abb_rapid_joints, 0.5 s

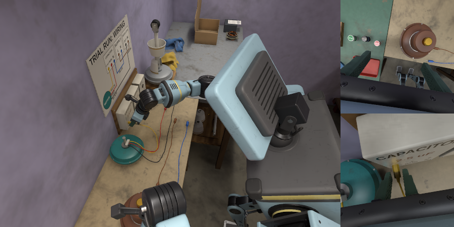R joints 107 33 -73 76 58 -75 42, 712 -230 84, 49 0 -87, 0 -100 0, 24. L joints 149 61 -87 115 104 -102 55, 454 295 298, 25 0 -97, -1 -100 0, 110. Torso joints 378. Base. Camera 346 452 922, 16 -67 -72, -98 -22 -2
T_ROB_R: MoveAbsJ [106.6,32.8,-73.0,76.1,58.0,-75.0,42.0], vmax, fine, tool0;
T_ROB_R: g_MoveTo 23.8;
T_ROB_L: MoveAbsJ [149.0,60.5,-86.9,114.9,103.9,-101.7,55.3], vmax, fine, tool0;
T_ROB_L: g_MoveTo 110.0;
Set_torso [378.2];
Set_base [0.0,0.0,0.0];

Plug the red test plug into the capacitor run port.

T_ROB_R: MoveAbsJ [108.7,37.3,-73.1,85.3,58.3,-81.3,51.2], vmax, fine, tool0;
T_ROB_L: MoveAbsJ [148.9,60.5,-87.0,114.9,103.9,-101.6,55.3], vmax, fine, tool0;
